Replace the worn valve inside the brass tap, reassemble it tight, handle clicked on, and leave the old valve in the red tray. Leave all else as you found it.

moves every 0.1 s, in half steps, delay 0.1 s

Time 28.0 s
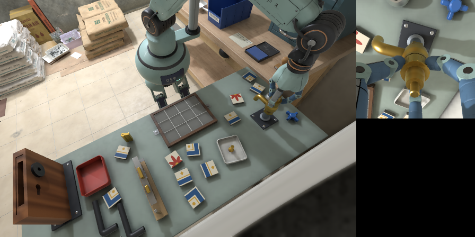C558 R575628344500600500533500406031t500476646i520512646m479511646e514542402

R498500499500388500500
R500500500500388500500
R500500500502390501500
R498500499502388501500
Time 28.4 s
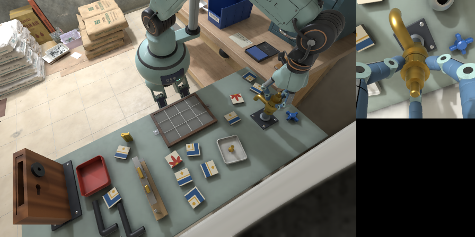C558 R575628344500600500592500461031t500476646i520512646m480512646e514541402

R498500499500388500500
R500500500500388500500
R500500500500388500500
R501500498500390500500
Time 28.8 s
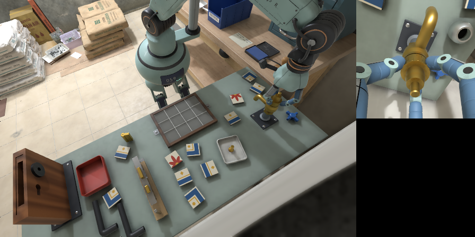C558 R575628344500600500591500542031t500476646i520512646m480512646e514541402

R501500498500388500500
R501500498500390500500
R501500498500388500500
R501500498500388500500
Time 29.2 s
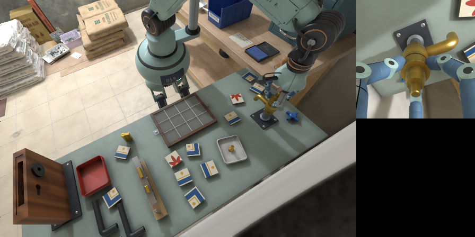C558 R575627344500600500530500595031t500476646i520512646m480512646e514541402

R500500500500390500500
R500500500503388499500
R501500498503414499500
R501500498500458500500
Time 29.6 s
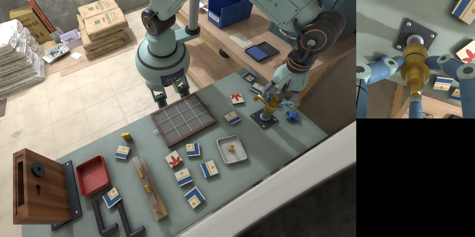C558 R575627344500600501451500587031t500477646i520512646m480512646e514541402

hold
hold
Rt500513495i483488491m518490491
R500500500500502500500t500505499i494496498m506497498
R500500500500506500500t500499500i501500500m499500500
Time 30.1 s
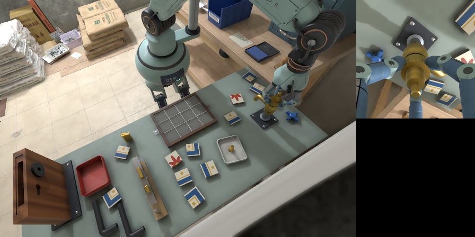C558 R575627344500600500443500582031t500476646i520512646m480512646e514541402

R500500500500516500500t500497500i502502500m497501500
R500502500500552500500t500495500i504503500m496502500
R500502500500590500500t500494500i505503500m495502500
R500500500500606500500t500496500
